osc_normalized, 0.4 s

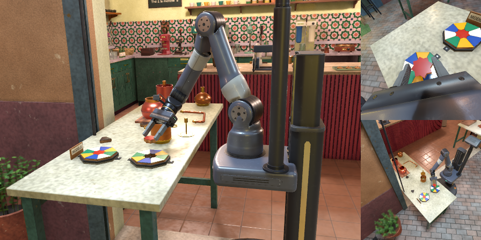R 442 45 905, 39 67 -63, 89 -46 5, 57. Base. Camera -37 1315 1337, 26 -93 -26, -97 -26 -3

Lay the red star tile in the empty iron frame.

[-0.016, 0.135, -0.193, 0.013, 0.082, 0.099, 0.02, 0.000, 0.000, 0.000]
